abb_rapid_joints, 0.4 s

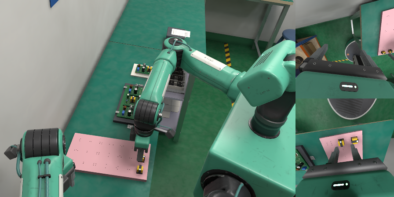R joints 89 17 -93 122 -93 88 -99, 384 15 72, 0 -1 -100, -41 91 -1, 39. L joints 109 75 -90 122 104 -103 49, 440 377 223, 0 0 -100, 0 -100 0, 110. Torso joints 543. Camera 109 632 915, 31 -69 -65, -86 -49 11
T_ROB_R: MoveAbsJ [89.1,16.9,-92.8,122.1,-92.5,88.2,-98.6], vmax, fine, tool0;
T_ROB_R: g_MoveTo 39.3;
T_ROB_L: MoveAbsJ [109.3,75.2,-89.7,122.2,104.5,-103.3,48.7], vmax, fine, tool0;
T_ROB_L: g_MoveTo 110.0;
Set_torso [543.1];

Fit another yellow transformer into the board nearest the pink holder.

T_ROB_R: MoveAbsJ [87.7,11.5,-93.6,121.3,-94.0,87.5,-94.4], vmax, fine, tool0;
T_ROB_L: MoveAbsJ [109.3,75.2,-89.7,122.2,104.5,-103.3,48.8], vmax, fine, tool0;
